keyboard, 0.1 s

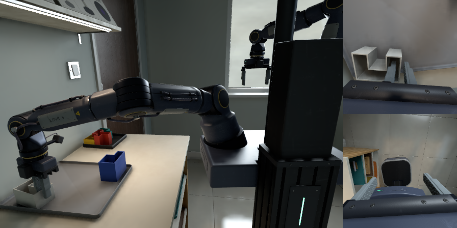R 432 132 1038, 0 100 0, 100 0 -1, 110. L -408 385 526, 0 100 0, 93 0 -37, 17. Base. Camera 431, -1 27 96, 100 3 0

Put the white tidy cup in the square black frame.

L> x17
